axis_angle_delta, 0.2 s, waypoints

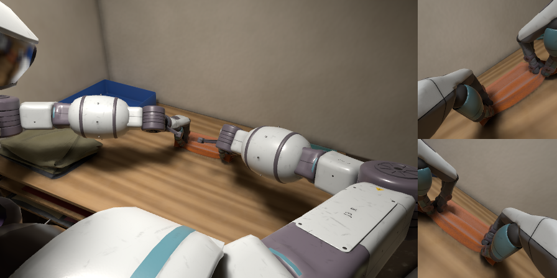R 816 -66 38, 23 7 -97, 96 15 24, 1, tips 22 43 154, 30 64 155, 6 65 155. L 810 116 38, 25 -5 -97, -97 7 -25, 0, tips 22 -44 154, 30 -65 155, 6 -65 155. Base. Camera 19 -249 683, 77 24 -58, 36 -93 9

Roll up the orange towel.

right position: 0.1 0.0 0.0; rotation: -0.69 0.55 -0.47 0.1; gripper: 0.0; thumb: 0.1 1.8 -0.5; index: -0.1 -1.0 -0.4; middle: 0.1 -0.5 -0.3
left position: 0.1 0.1 0.0; rotation: 0.79 0.58 0.20 0.1; gripper: 0.0; thumb: 0.1 -1.9 -0.6; index: -0.1 1.2 -0.5; middle: 0.0 0.4 -0.2
base: 0.0 0.0 0.0
